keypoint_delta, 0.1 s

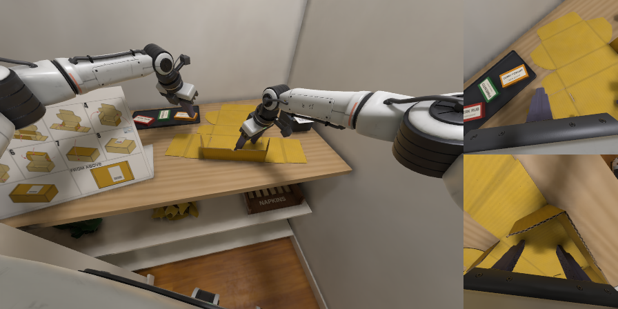R 58 426 481, -25 92 29, -76 0 -65, 84. L -172 345 592, 10 89 44, 92 8 -38, 0. Base. Head 13 45. Camera 1295, 0 71 71, 100 0 0

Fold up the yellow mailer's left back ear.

R500513501503500502496499496 L497520511495494513494496508 B500500500
